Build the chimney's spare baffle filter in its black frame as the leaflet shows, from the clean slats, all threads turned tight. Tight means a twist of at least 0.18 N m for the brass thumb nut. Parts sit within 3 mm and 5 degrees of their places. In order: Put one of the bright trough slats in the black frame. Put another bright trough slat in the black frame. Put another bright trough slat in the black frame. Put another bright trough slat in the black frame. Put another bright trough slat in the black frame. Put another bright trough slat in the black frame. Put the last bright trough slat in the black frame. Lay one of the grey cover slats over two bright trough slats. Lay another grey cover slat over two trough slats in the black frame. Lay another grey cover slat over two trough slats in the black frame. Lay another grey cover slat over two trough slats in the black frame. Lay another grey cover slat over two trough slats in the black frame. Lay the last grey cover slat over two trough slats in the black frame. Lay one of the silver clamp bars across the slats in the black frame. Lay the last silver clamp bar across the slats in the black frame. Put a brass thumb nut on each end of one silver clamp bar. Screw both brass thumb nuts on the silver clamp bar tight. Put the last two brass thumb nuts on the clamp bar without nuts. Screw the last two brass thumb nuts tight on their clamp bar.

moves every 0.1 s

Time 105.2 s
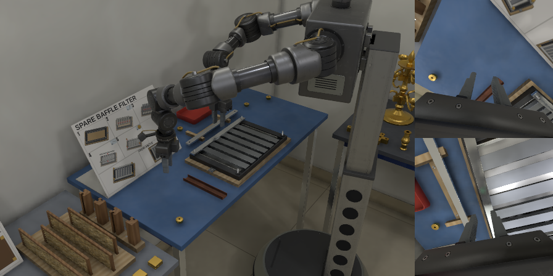C532 R508747674500600500575500433030e541655719 L459745589500600500521500598036e491644548

R492494539500506500500
R494497530500504500500
R497498516
hold
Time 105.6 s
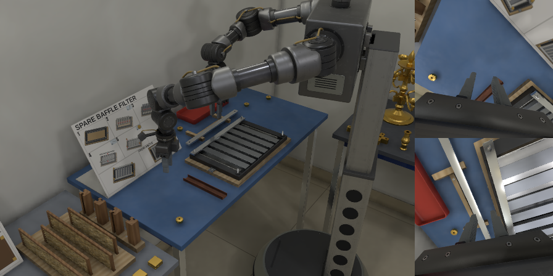C532 R506746687500600500570500429030e543653728 L459745590500600500521500598036e491644548

hold
hold
R500500500
B498500496
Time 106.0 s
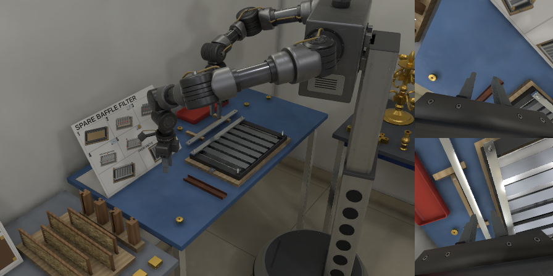C532 R506746687500600500570500429030e543653728 L459745589500600500521500598036e491644548

B494500485
B488500470
R502499501 L502499502 B482501453
R503499502 B476501440
